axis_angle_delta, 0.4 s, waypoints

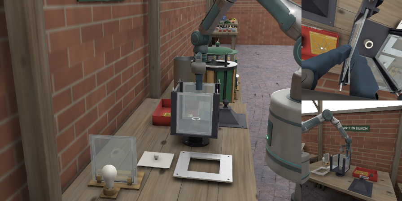R 520 -349 255, 0 0 -100, -13 99 0, 3. Base. Camera 169 1271 684, 34 -90 -29, -94 -35 -1

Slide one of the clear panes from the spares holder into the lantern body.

position: 0.0 0.0 0.0; rotation: 0.80 0.54 -0.26 0.1; gripper: 1.5
base: 0.0 0.0 0.0
